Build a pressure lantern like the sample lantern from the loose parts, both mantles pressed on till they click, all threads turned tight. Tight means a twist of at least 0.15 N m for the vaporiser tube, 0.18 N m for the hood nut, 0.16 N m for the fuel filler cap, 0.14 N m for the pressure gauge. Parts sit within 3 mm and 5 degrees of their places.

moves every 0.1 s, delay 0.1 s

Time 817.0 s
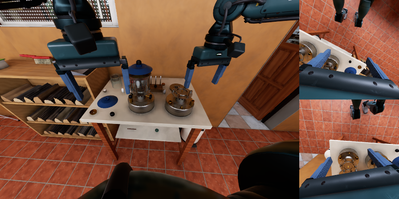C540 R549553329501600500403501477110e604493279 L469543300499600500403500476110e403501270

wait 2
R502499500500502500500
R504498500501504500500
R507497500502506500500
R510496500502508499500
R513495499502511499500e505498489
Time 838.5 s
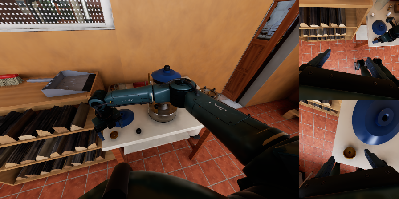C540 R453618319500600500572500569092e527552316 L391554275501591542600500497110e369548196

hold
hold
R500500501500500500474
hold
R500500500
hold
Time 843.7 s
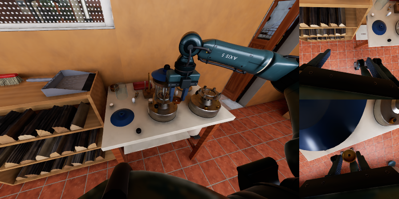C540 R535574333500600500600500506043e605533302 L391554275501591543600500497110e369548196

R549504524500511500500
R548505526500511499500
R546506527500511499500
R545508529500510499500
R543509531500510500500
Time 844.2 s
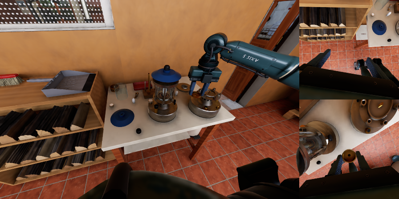C540 R561576347500600500599500485043e613537294 L391554275501591543600500497110e369548196

R542510532501511500500
R541511533501511500500
R539512533501510499500e495500506
R536511531501510499500e492499510
R528508524501508500500e493499508
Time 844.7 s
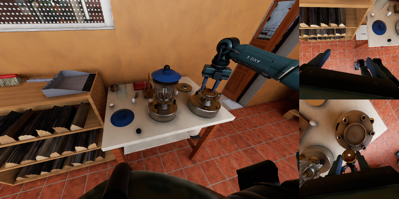C540 R583582364500600500594500467043e612538296 L391554275501590543600500497110e369548196

R519505517501505500500
R509502510
hold
hold
hold
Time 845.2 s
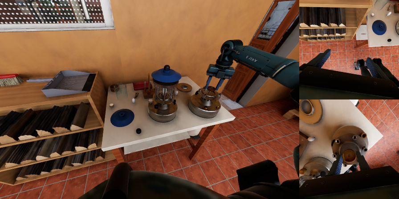C540 R591584370500600500592500461043e610538298 L391554275501591542600500497110e369548196

hold
R500504500499501500500
R500509500498501500500
R500510500
R500508500
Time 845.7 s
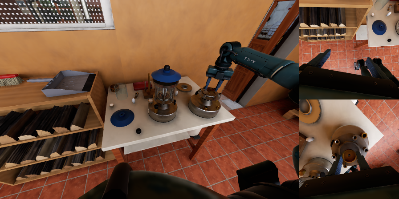C540 R591587370500600498592499460043e610539298 L391554275501591542600500497110e369548196

R500505500
hold
R500500500
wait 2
R500505500
R500509500
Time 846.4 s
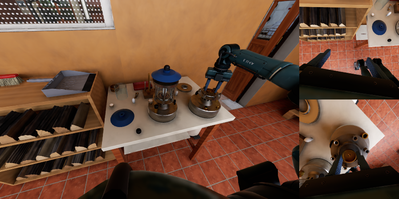C540 R591589370500600499592499460043e610539298 L391554275501591543600500497110e369548196

R500508500
hold
hold
hold
R500500500500500500510
R500500500500500500507
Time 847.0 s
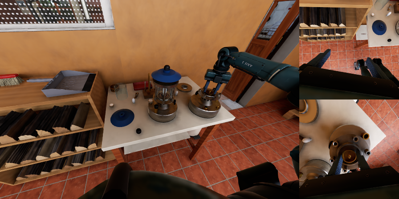C540 R591591370500600499592499460043e610540298 L391554275501591542600500497110e369548196

hold
hold
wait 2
R499490500
R497481497501499500500
R487477485503496500500
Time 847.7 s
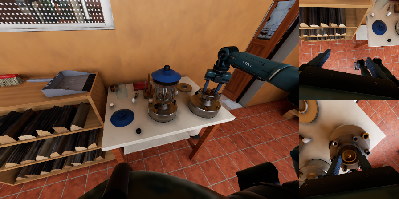C540 R590588370500600499592500460050e610539298 L391554275501591542600500497110e369548196

R476479473504493499500
R470481466505492498500
R467483464506492499500
R467483464506491499500
R466483463505491499500
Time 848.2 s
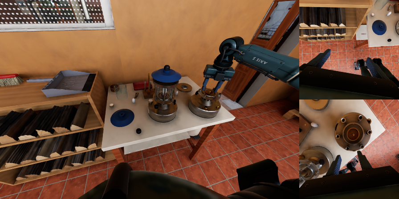C540 R577578355502600509596501472050e618538288 L391554275501591542600500497110e369548196

R466483463505491499500
R466483463505491499500
R464484464505491499500
R461486466506491500500e497492504
R458492469506490500500e492490510
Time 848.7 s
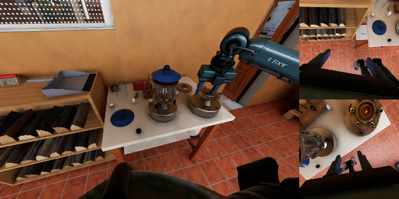C540 R558569336502598520599500489050e619535287 L391554275501591542600500497110e369548196

R455497473506490500500e485490518
R451503479506490500500e480491525
R449508485506490501500
R448514491506490501500
R449519495506490501500
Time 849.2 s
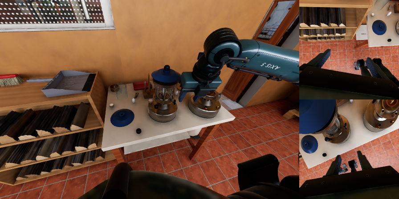C540 R533570324497595532600501507050e606531301 L391554275501591542600500497110e369548196

R450520498506491501500
R450521499505491502500
R449521501506491502500e457503525
R450521502506491502500
R451521506506491502500
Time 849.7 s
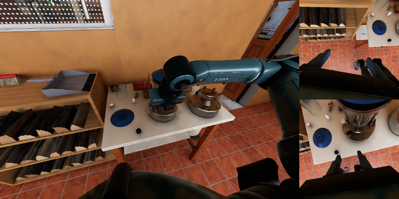C540 R506580323489590541597501524050e584533316 L391554275501591542600500497110e369548196

R452522510506491502500
R453522516506491502500
R454521521506491503500
R457520526506491504500e474511505
R460520530506491504500
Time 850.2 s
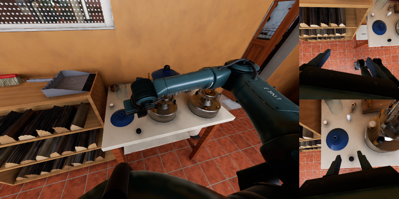C540 R481592331478585547592501540050e565540321 L391554275501591542600500497110e369548196

R462519534506491503500
R463519536506491503500
R464519537506491504500
R465519537506491504500
R465519537506492504500
